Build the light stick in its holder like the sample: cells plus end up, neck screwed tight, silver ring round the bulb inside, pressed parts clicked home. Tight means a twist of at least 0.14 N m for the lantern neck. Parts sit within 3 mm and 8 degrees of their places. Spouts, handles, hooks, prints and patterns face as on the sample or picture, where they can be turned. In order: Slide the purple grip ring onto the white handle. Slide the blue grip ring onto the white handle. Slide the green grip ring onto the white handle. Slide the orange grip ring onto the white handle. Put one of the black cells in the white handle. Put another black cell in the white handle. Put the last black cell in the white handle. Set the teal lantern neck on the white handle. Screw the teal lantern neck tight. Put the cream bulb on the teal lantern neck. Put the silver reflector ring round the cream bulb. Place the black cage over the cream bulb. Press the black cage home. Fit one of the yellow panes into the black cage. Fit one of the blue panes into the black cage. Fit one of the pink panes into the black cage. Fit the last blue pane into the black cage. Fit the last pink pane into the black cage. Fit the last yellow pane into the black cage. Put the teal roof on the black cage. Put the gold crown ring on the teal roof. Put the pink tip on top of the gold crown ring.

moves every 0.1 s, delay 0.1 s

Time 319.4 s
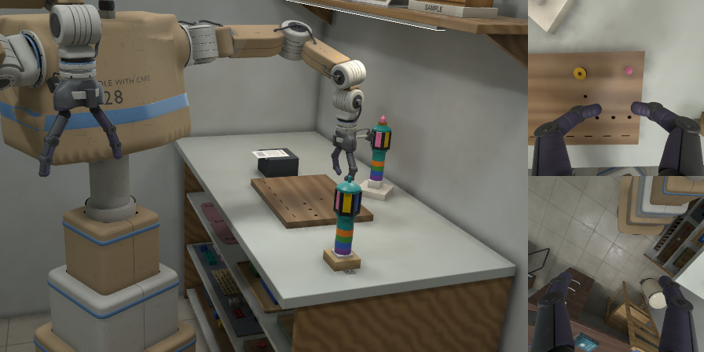C520 R423592502500600500566500575126t500426646i500574647e372518486 L565653663502600502532501405036t500528632i500475630e523557687

L502523538
L501518530499500500500
L500513522
L500508514500500500500t500499500
L500503507
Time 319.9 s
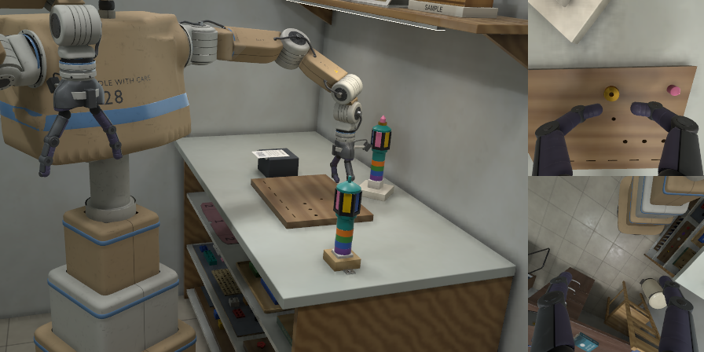C520 R423592502500600500566500575126t500426646i500574647e372518486 L567665681500600500532500405036t500527630i500474631e522563689

hold
hold
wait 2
L498498499
L497498498
hold
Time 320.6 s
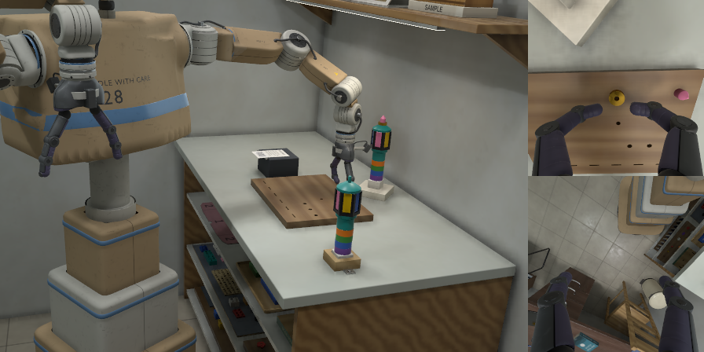C520 R423592502500600500566500575126t500426646i500574647e372518486 L567667683500600500532500405035t500527630i500474631e522564688

hold
hold
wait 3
L499504499
L498510499
L498513499
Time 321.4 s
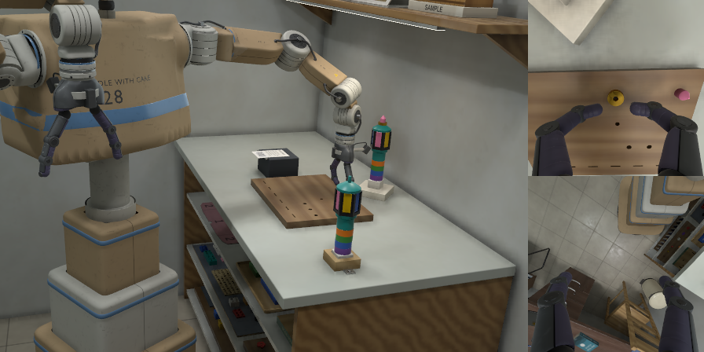C520 R423592502500600500566500575126t500426646i500574647e372518486 L567668682500600500532500405035t500527630i500474631e522565688

L499513499
L499511499
L498509500
hold
L499500500
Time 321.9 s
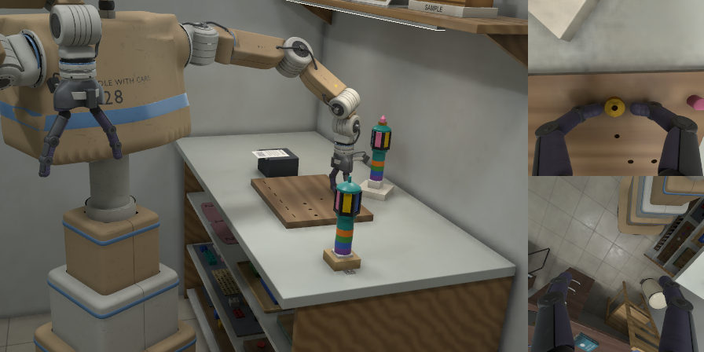C520 R423592502500600500566500575126t500426646i500574647e372518486 L567675682500600500532500405035t500527630i500474631e523569684

hold
hold
Lt500495500i500505500
hold
Li500505500
Lt500498500i500505500
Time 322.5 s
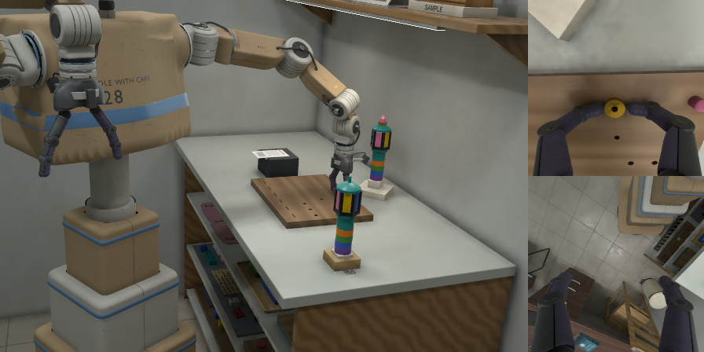C520 R423592502500600500566500575126t500426646i500574647e372518486 L567676682500600500532500405029t500523630i500477631e523569684

Lt500498500i500505500
Lt500497500i500505500
Lt500501499i500502498
L498498500t500498498i500505497
Lt500496497i500508495
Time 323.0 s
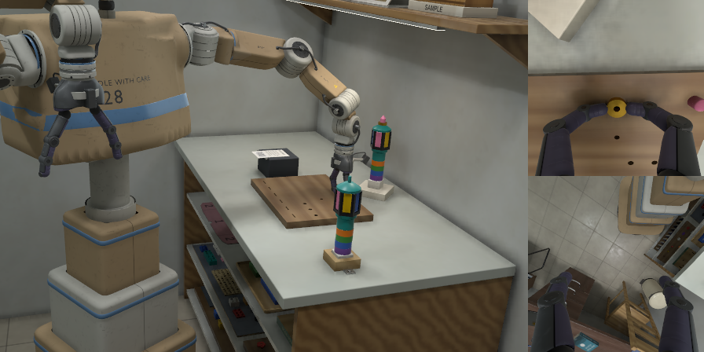C520 R423592502500600500566500575126t500426646i500574647e372518486 L567676682500600500532500405023t500521630i500481631e523569684

hold
L499497500t500494498i500508497
L499492500
L498486498
L497480491t500494498i500509497
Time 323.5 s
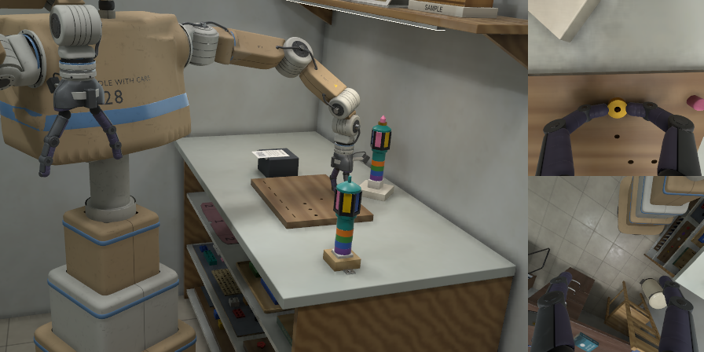C520 R423592502500600500566500575126t500426646i500574647e372518486 L567675682500600500532500405021t500521629i500483630e523568685

L496475481
L494472469
L493471461
L493471457
L493471456
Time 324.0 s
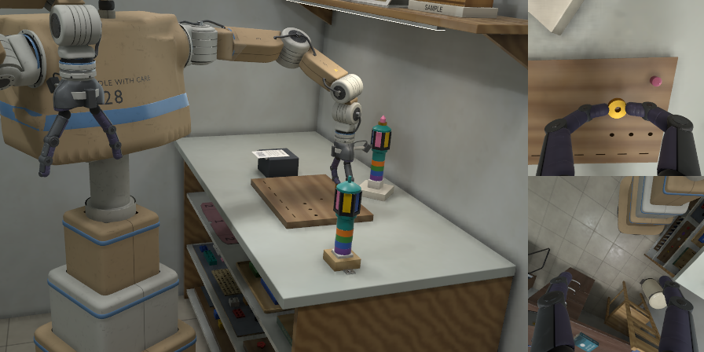C520 R423592502500600500566500575126t500426646i500574647e372518486 L565662670501600500532500405020t500520630i500483630e522562688

L493471456
L493471457
L493471457
L492471457
L492471457e510483473
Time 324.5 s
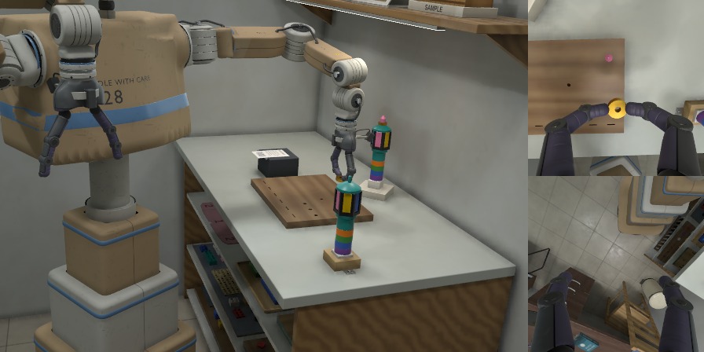C520 R423592502500600500566500575126t500426646i500574647e372518486 L561647646501600500532500405020t500520630i500483630e526557681

L493471457e509477469
L493471457e507473466
L493471457e505477465
L492470456e503477462
L492471457e500477461
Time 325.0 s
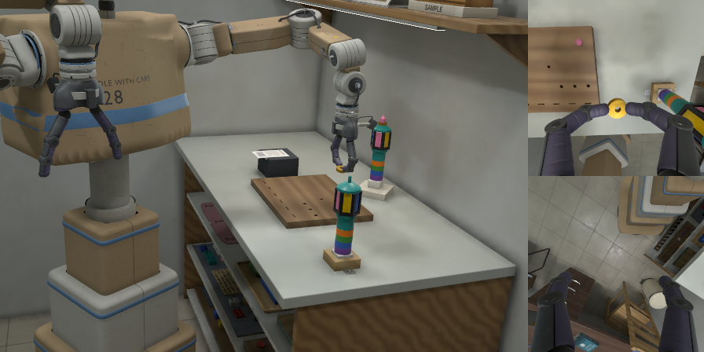C520 R423592502500600500566500575126t500426646i500574647e372518486 L558632622501600500532500405020t500520630i500483630e529545665

L493472457e497478459
L493475457e495482459
L493481454
L492489453
L493495457
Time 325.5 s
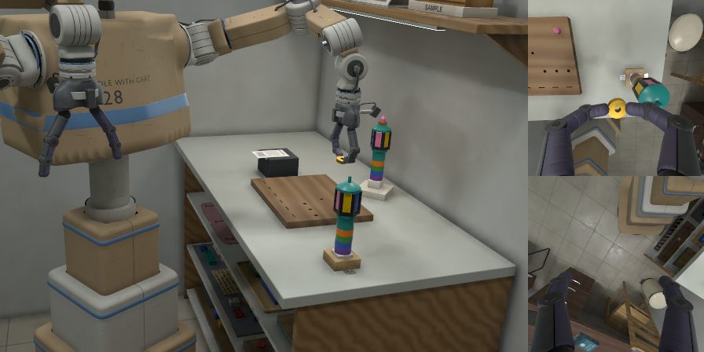C520 R423592502500600500566500575126t500426646i500574647e372518486 L554618598500600500532500405020t500520630i500483630e527535643

L494498464
L495499475
L496499485
L498499494
hold
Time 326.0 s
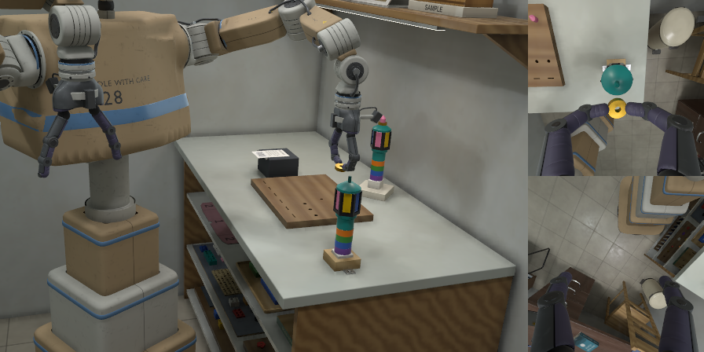C520 R423592502500600500566500575126t500426646i500574647e372518486 L551618580500600500532500405020t500520630i500483630e523535626

hold
hold
hold
L499499502
L499499503
L499499503
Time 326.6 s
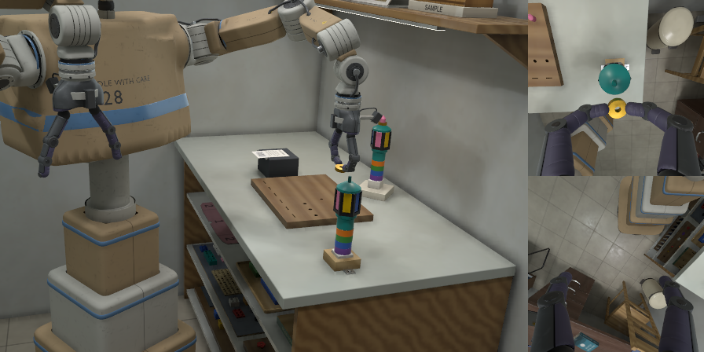C520 R423592502500600500566500575126t500426646i500574647e372518486 L551618580500600500532500405020t500520630i500483630e523536625

hold
hold
L499500502495500497500
L499500502490500494500
L499498502489500494500
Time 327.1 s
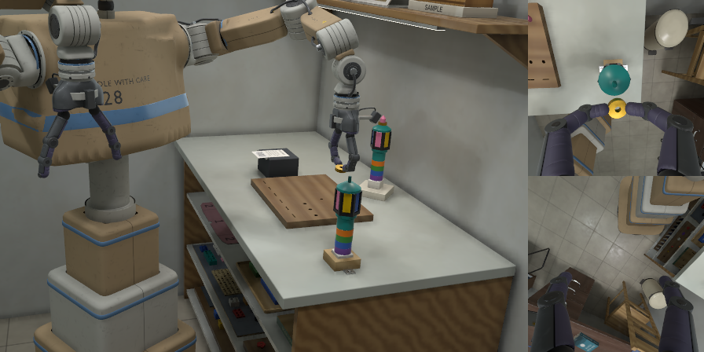C520 R423593501500600500566500575126t500426646i500574647e372518486 L551618580503600495532494405020t500520630i500483630e524536629

L499498502490500494500
L499499501493500496500
hold
hold
hold
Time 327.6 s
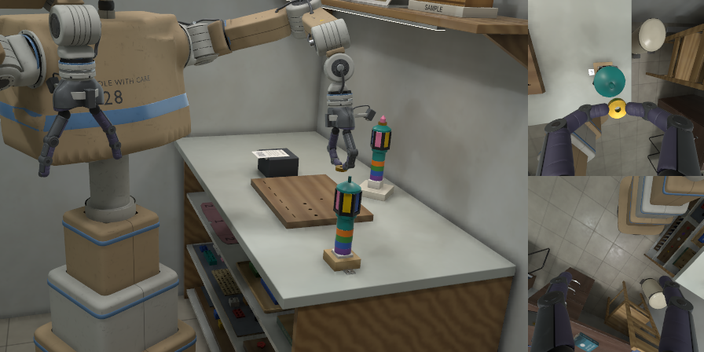C520 R423592502500600500566500575126t500426646i500574647e372518486 L551618580510598483531481407020t500520630i500483630e528537642

hold
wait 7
L498498500
hold
hold
hold
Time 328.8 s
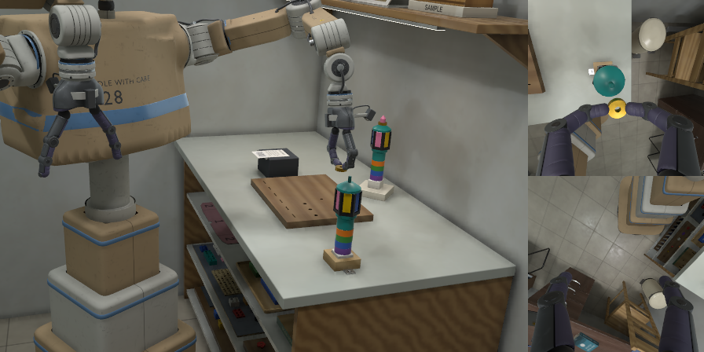C520 R423592502500600500566500575126t500426646i500574647e372518486 L551618580510598483531481407020t500520630i500483630e528537642

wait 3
L504500503t500493497
L508501505
L512502507
L513503508
L508505506
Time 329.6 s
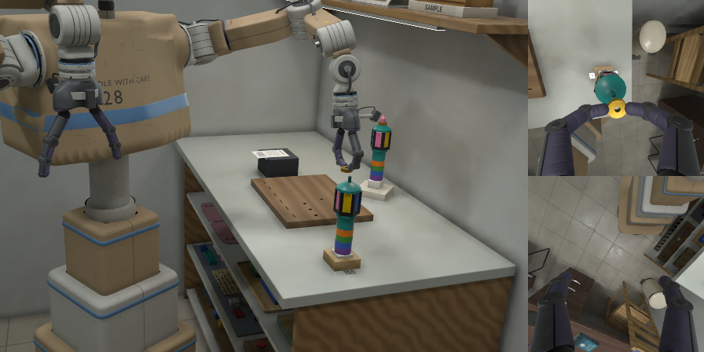C520 R423592502500600500566500575126t500426646i500574647e372518486 L555619582510598483531481407020t500520630i500483631e528537643

L503506503500500500500
L500503501
hold
hold
hold
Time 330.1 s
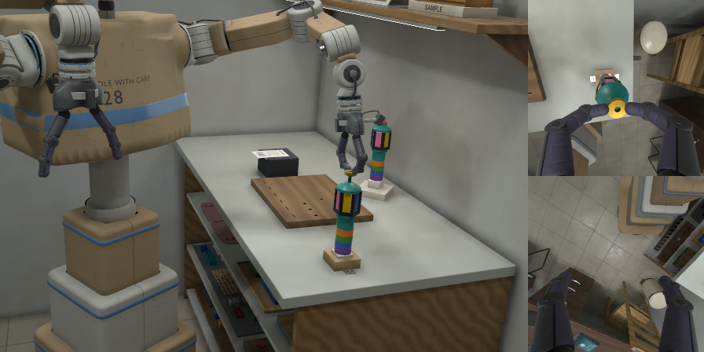C520 R423592502500600500566500575126t500426646i500574647e372518486 L557621583509598483531481407020t500520630i500483631e528539643

L499501501
L498503501
L498505501
L499506501
L499507501
L499507501
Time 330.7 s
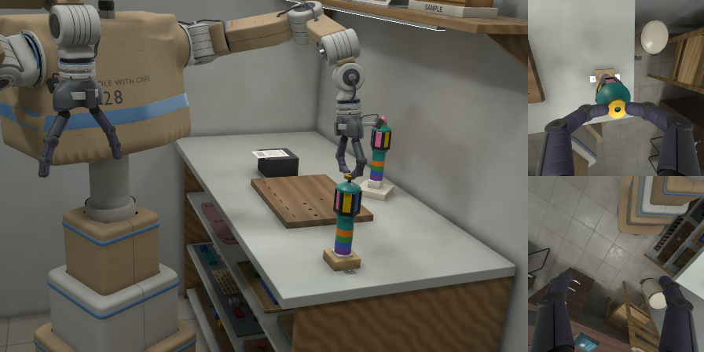C520 R423592502500600500566500575126t500426646i500574647e372518486 L557623583509598483531481407020t500520630i500483631e529540643

L499504501
hold
hold
Lt500495497i500507497
Lt500498499i500502499
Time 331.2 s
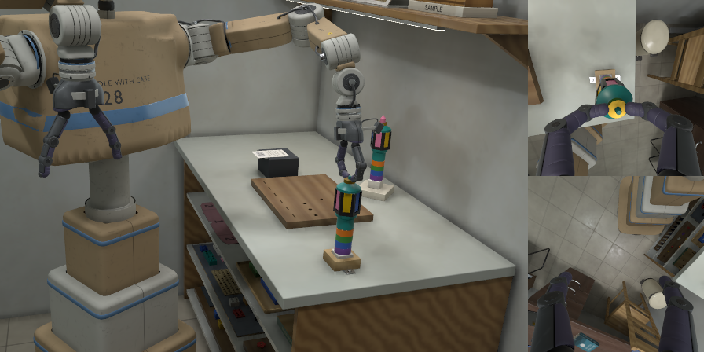C520 R423592502500600500566500575126t500426646i500574647e372518486 L557626583509598483531481407020t500520630i500483631e529542643

Lt500501500i500499500
Lt500503500i500497500
Lt500506500i500494500
Lt500506500i500492500
hold
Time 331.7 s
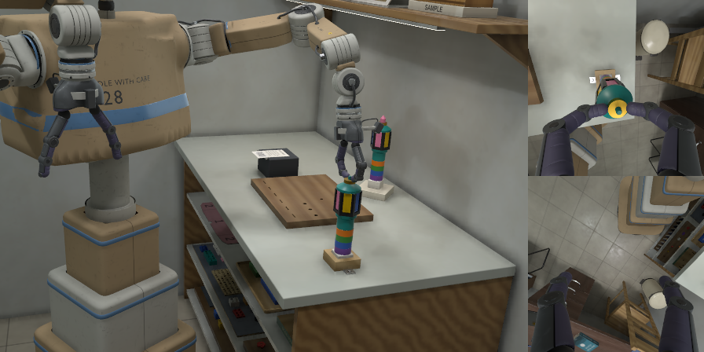C520 R423592502500600500566500575126t500426646i500574647e372518486 L557626583509598483531481407026t500523630i500480631e529542643

Lt500501500
hold
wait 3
L498498500
L498493500
L499487501
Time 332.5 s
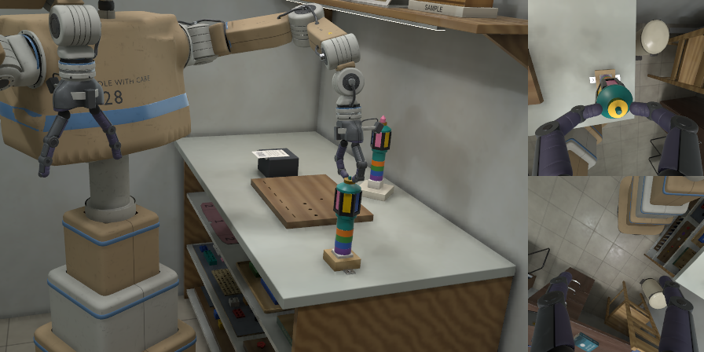C520 R423592502500600500566500575126t500426646i500574647e372518486 L557626583509598483531481407035t500526630i500474631e529542643

L499480501
L499477501
L498480501
L499485500
L499492500
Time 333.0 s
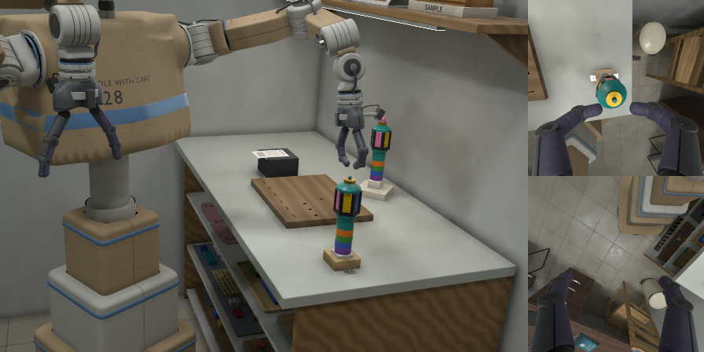C520 R423592502500600500566500575126t500426646i500574647e372518486 L557618583510598483531481407035t500526630i500474631e528537643

hold
hold
hold
Lt500505506i500495506
Lt500519514i500480514
Lt500537516i500463516
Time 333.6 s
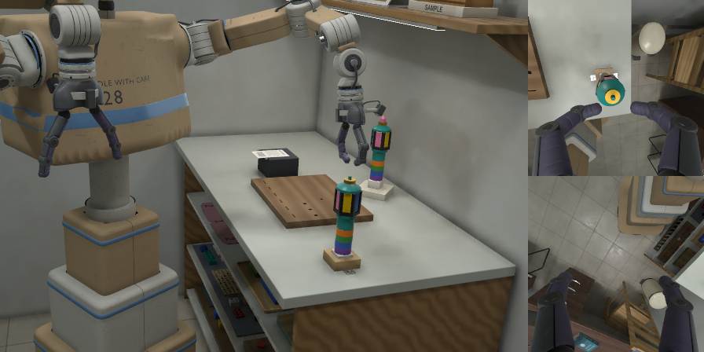C520 R423592502500600500566500575126t500426646i500574647e372518486 L557615583509598483531481407042t500529634i500471634e528536643

Lt500536510i500460509
Lt500528502i500472502
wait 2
Lt500502499i500499500
L499498502t500496500i500506500
L500498508501500501500t500488500i500512500
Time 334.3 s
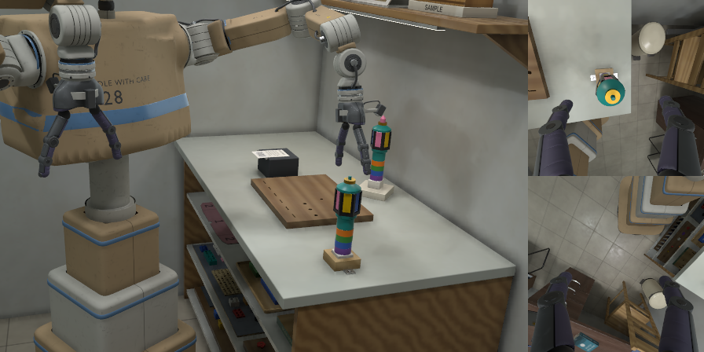C520 R423592502500600500566500575126t500426646i500574647e372518486 L557615583509598483531481407126t500574646i500426647e528536643

L502499516i500511500
L506500528502500501500t500491499i500510499
L508503539503500502500t500494499i500511499
L509511544503500502500t500495500i500511500
L509520543503500501500t500494500i500512500e502509521
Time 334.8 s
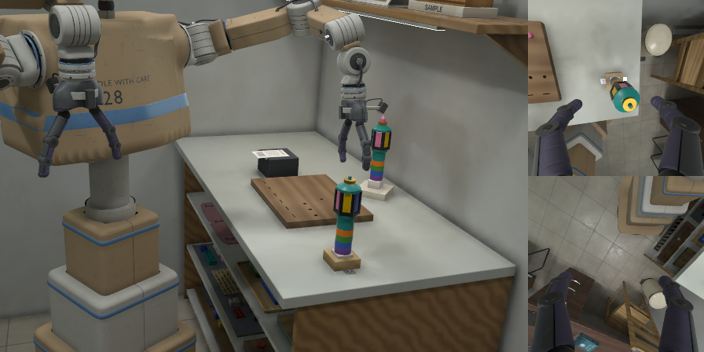C520 R423592502500600500566500575126t500426646i500574647e372518486 L560616594507599486531485406100t500559646i500443647e528536650

L509526543503500501500t500493500i500513500e502511519
L508528540503500501500t500492500i500512500
L508530539503500501500t500492500i500512500
L508529539503500501500t500492500i500512500
L508529539502500501500t500492500i500512500e501522514
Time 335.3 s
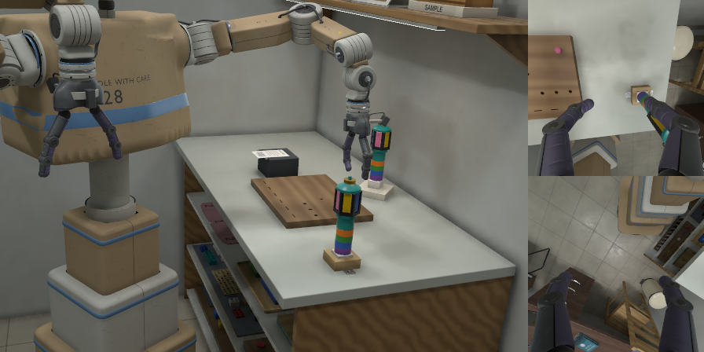C520 R423592502500600500566500575126t500426646i500574647e372518486 L566631617505600491531490406071t500549646i500461647e529543662

L508530540502499501500t500492500i500512500e501526514
L508530540503499501500t500490500i500512500
L508529539503500501500t500488500i500505500
L507529538502500501500t500488500i500505500e500520504
L507528538502500500500t500488500e499521504
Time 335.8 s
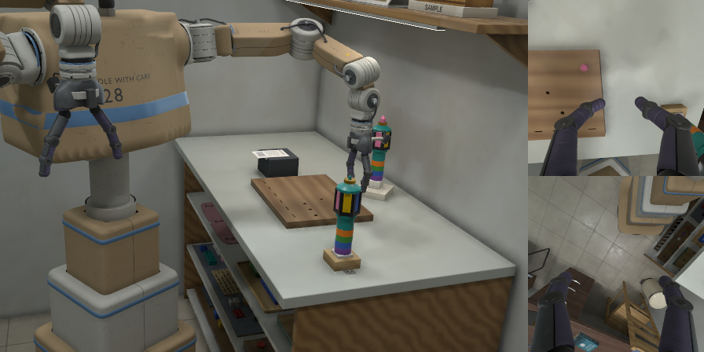C520 R423592502500600500566500575126t500426646i500574647e372517486 L571646636502600496532495405043t500536646i500476647e530554669

L506524534502500500500t500498499i500505499
L506519528502500500500t500496498i500510497
L504514520t500498500i500502500
L501508512501500500500t500493499i500505498
L499502505t500491498i500508497
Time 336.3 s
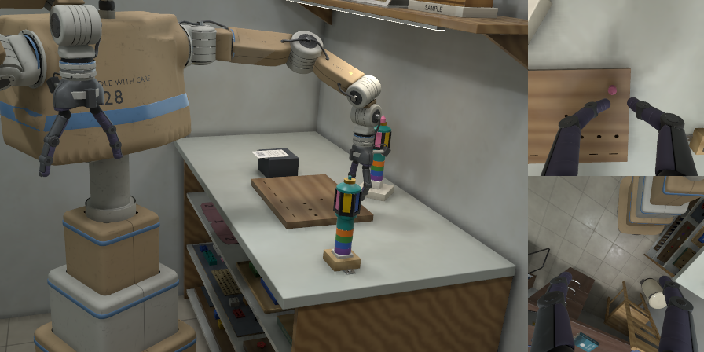C520 R423592502500600500566500575126t500426646i500574647e372518486 L576661655500600499532499405022t500524645i500485645e529563669

L499499501t500499501i500495501
hold
Lt500503502
hold
hold
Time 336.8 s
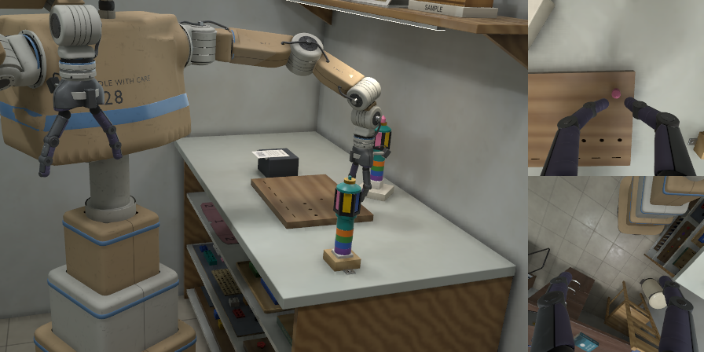C520 R423592502500600500566500575126t500426646i500574647e372518486 L576662657500600500532500405023t500521646i500481646e530564669

hold
L498498499
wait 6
L498503500
L498509500
L498512500
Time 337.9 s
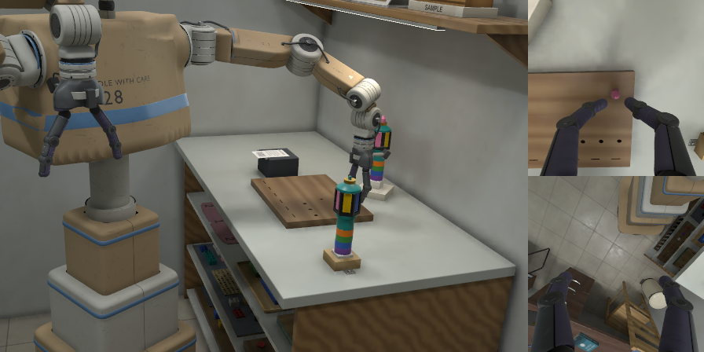C520 R423592502500600500566500575126t500426646i500574647e372518486 L576664656500600500532500405024t500521646i500480646e530564668

L498513500
L498512499
L498510500
L498505500
hold
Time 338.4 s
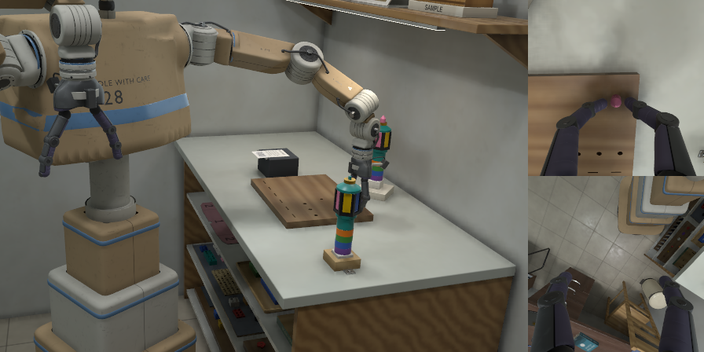C520 R423592502500600500566500575126t500426646i500574647e372518486 L576671657500600500532500405024t500521646i500480646e530570665

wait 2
Lt500494500i500504500
hold
Lt500494500i500504500
Lt500494500i500504500
Lt500494500i500504500
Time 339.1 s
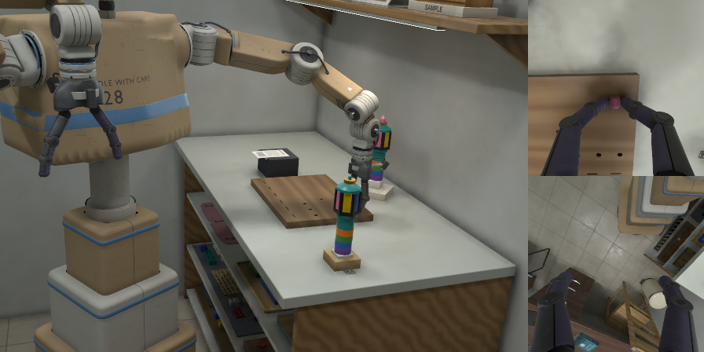C520 R423592502500600500566500575126t500426646i500574647e372518486 L576671656500600500532500405015t500515646i500483646e530570665

Lt500493497i500510496
Lt500479488i500532482
Lt500467477i500548464
L498495500t500464474i500550459
L498489500i500551459
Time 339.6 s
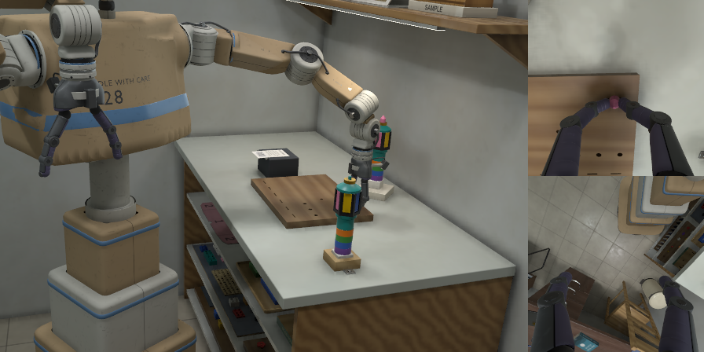C520 R423592502500600500566500575126t500426646i500574647e372518486 L576671656500600500532500405009t500510645i500485646e530570665

L497481495
L495474487
L492469477t500466476
L489466467
L487466463
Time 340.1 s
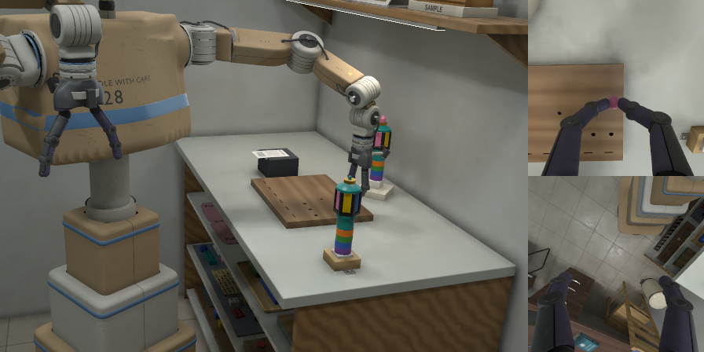C520 R423592502500600500566500575126t500426646i500574647e372518486 L574659649501600500532500405008t500510645i500485646e530562668

L487465461
L487465461
L486465461
L487465460
L487466462e501477474
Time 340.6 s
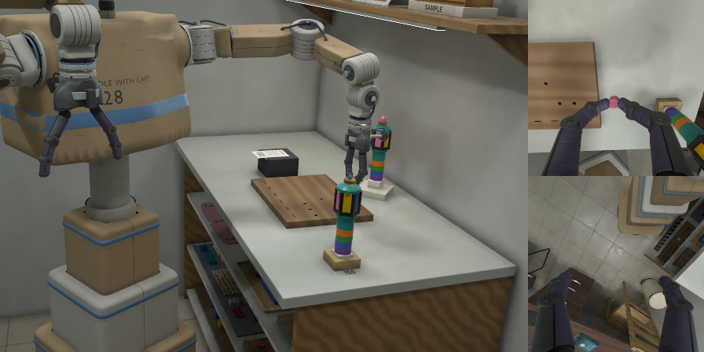C520 R423592502500600500566500575126t500426646i500574647e372518486 L567641628501600500532500405008t500510645i500485646e530553664

L487466462e500476471
L487464461e498475468
L486465461e495473467
L487465462e493475464
L487469460e491479461
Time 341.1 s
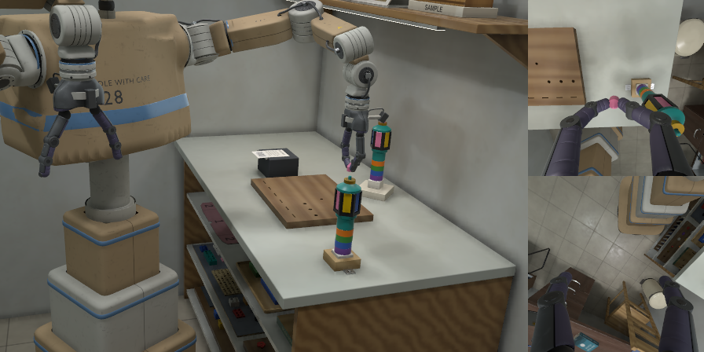C520 R423592502500600500566500575126t500426646i500574647e372518486 L561623607500600500532500405008t500510645i500485646e529540650

L486474457e488481458
L486482458
L487491462
L489497469
L493499480
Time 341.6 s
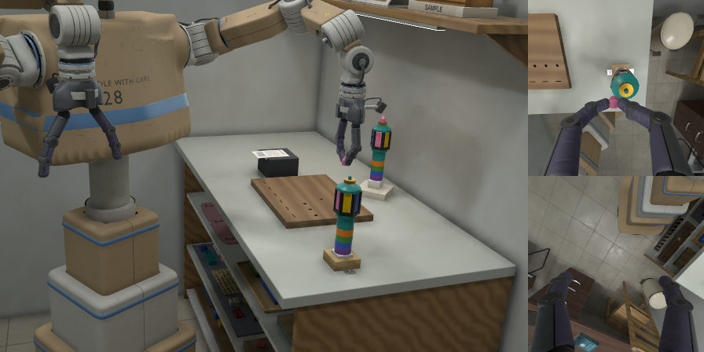C520 R423592502500600500566500575126t500426646i500574647e372518486 L554613587500600500532500405008t500510645i500485646e523532631

L495499489
hold
hold
hold
hold
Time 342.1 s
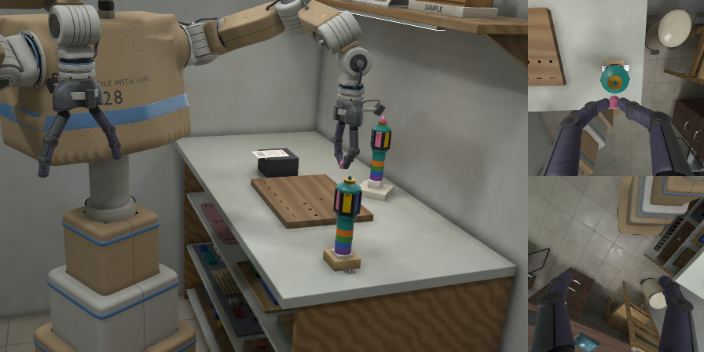C520 R423592502500600500566500575126t500426646i500574647e372518486 L552613581500600500532500405008t500510645i500485646e521532625

hold
hold
L500499503
hold
Li500551458
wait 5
L502501502501500501500
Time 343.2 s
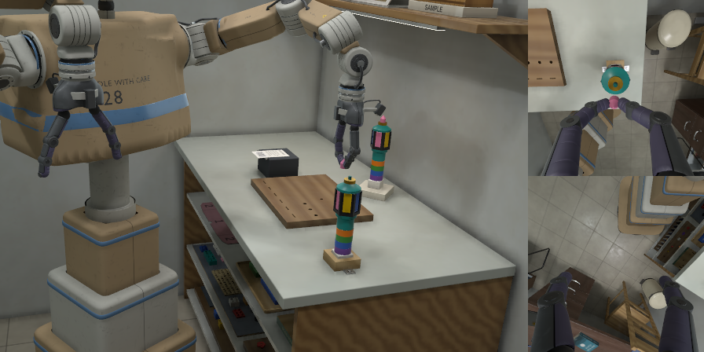C520 R423592502500600500566500575126t500426646i500574647e372518486 L553613581500600500532500405008t500510645i500485645e522532625

L506503503501500503500
L509506504501500504500
L509507503501500504500
L505506502
L501505501
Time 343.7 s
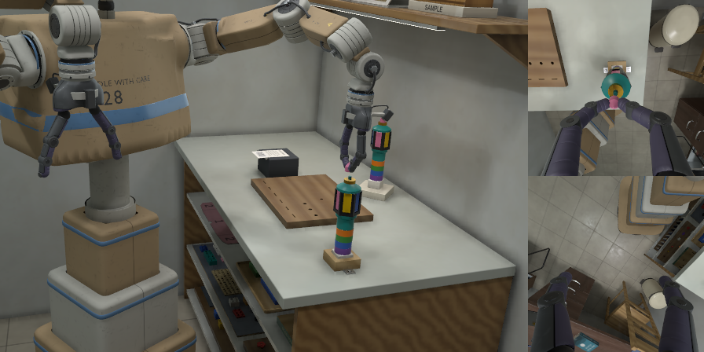C520 R423592502500600500566500575126t500426646i500574647e372518486 L556616582494600502532504405008t500510645i500485645e520537618

L499503503
hold
L498499502
hold
Lt500467477i500551457
hold
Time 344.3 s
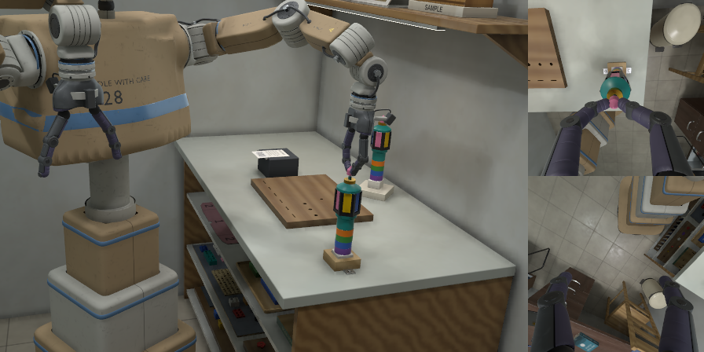C520 R423592502500600500566500575126t500426646i500574647e372518486 L557617582494600502532504405008t500510645i500485645e520538617

hold
L497499502
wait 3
L498500502
L499502502
L499504502
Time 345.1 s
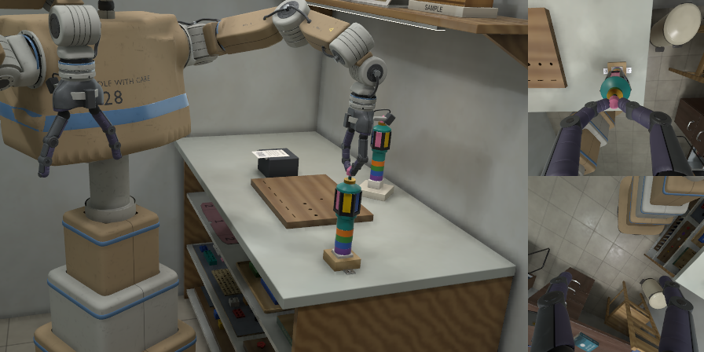C520 R423592502500600500566500575126t500426646i500574647e372518486 L557618582494600502532504405008t500510645i500485645e520538618

L498504501
L498505502
L498506502
L498506502
hold
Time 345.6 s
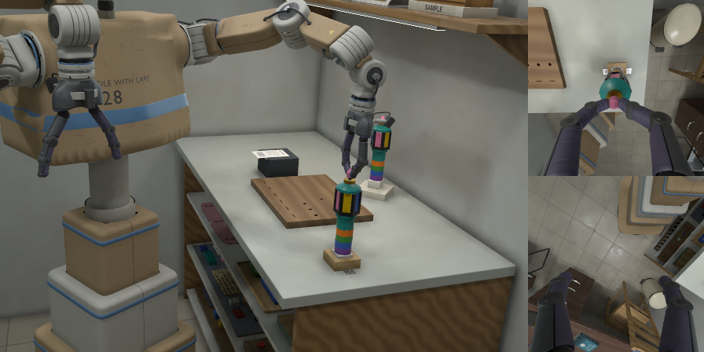C520 R423592502500600500566500575126t500426646i500574647e372518486 L557619582495600502532503405008t500510645i500485645e520539618

hold
L498508502
L498511502
L498514502
L498513502t500465475i500550461
hold
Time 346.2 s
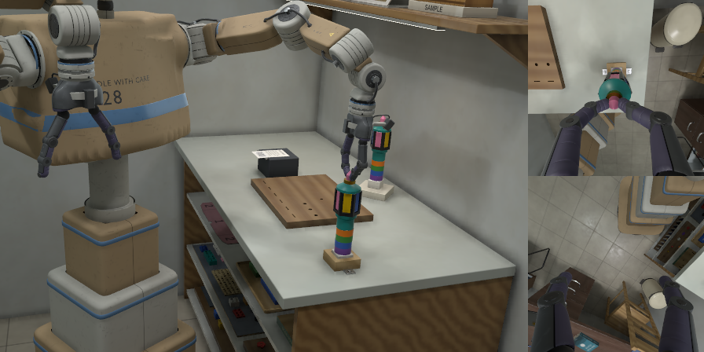C520 R423592502500600500566500575126t500426646i500574647e372518486 L557621582495600502532503405008t500510644i500485645e521540618

hold
hold
L499512503
L499511503
L499506503
